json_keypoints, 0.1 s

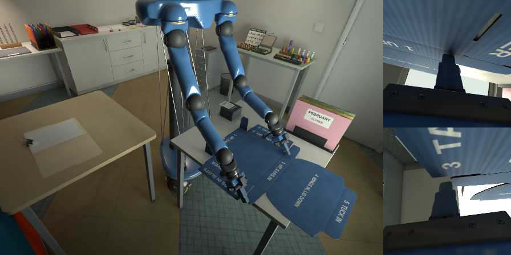R 766 -386 20, 71 -5 -70, 0 100 -7, 0. L 759 65 21, 70 -6 -71, 0 100 -9, 0. Base. Camera 965 -986 856, -55 58 -60, 70 71 5
{"right": {"points": [681.3, -380.3, 104.8, 766.2, -396.1, 21.0, 766.2, -376.2, 19.6]}, "left": {"points": [675.1, 73.0, 106.4, 759.4, 75.4, 20.4, 759.4, 55.5, 22.2]}, "base": [0.0, 0.0, 0.000]}

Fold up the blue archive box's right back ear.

{"right": {"points": [681.8, -376.1, 104.4, 766.8, -392.0, 20.5, 766.8, -372.0, 19.1]}, "left": {"points": [674.6, 73.4, 102.0, 758.1, 76.0, 15.3, 758.1, 55.9, 17.1]}}
